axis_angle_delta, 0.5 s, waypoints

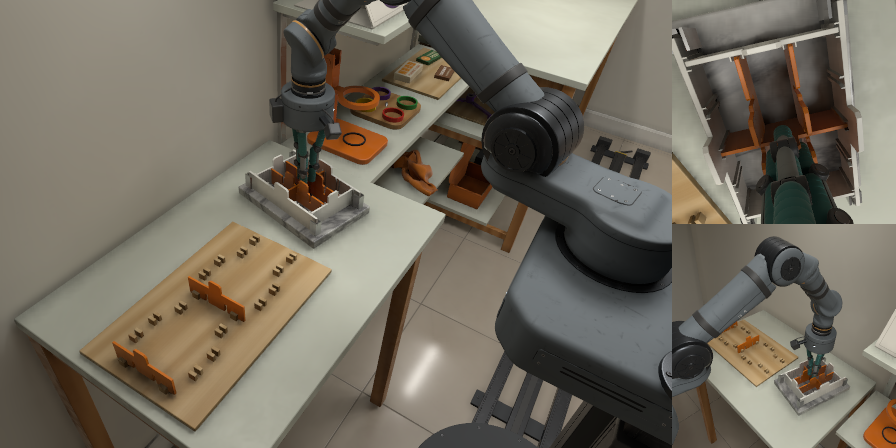R 625 -103 877, 0 0 -100, 31 -95 0, 11. Camera 139 644 1535, 36 -66 -66, -85 -53 7

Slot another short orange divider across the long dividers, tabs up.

position: -0.1 0.2 2.5
